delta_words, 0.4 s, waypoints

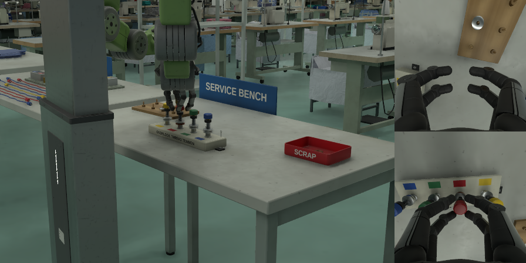R -58 389 1808, 0 100 0, -62 0 79, 16, tips 19 -16 147, 18 16 146, -18 16 147, -18 -16 147. L -73 384 2053, 0 100 0, 58 0 82, 28, tips 18 22 130, 18 -22 131, -18 -21 130, -18 22 130. Base. Camera 1313, 0 25 97, 100 0 0

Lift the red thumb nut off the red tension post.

R right 0 cw 52 close 1t500500500i500500500m500500500r500500500 L away 1 tipaway 0 open 1t500500500i500500500m500500499r500500500 B500500500
